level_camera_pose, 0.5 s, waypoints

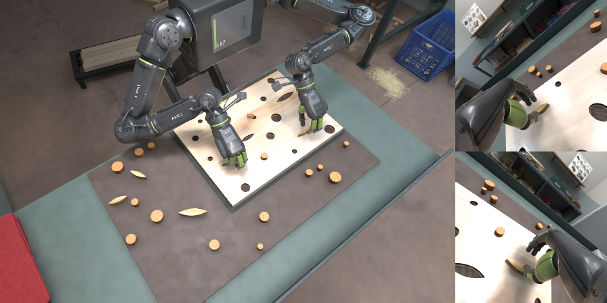R 29 868 489, 6 99 -8, 53 -10 -84, 27, tips 14 28 123, 24 70 126, 6 69 125, -10 40 66, -22 39 59. L 276 861 614, 3 100 -7, -56 8 82, 19, tips 15 -30 124, 24 -65 125, 6 -64 125, -10 -43 56, -22 -41 51. Base. Camera 937, 0 86 51, 100 0 0
R507717372506599492553490416027t500500500i500500500m500500500r500500500l500500500 L569715404503600493444508582019t500500500i500500500m500500500r500500500l500500500 B500500500

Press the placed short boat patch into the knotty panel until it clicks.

R511714359506600492554490416023t502500501i500497499m500498500l501500501 L571720400505599491444510582023t500502500i500499500m500499500r500504509l500502506
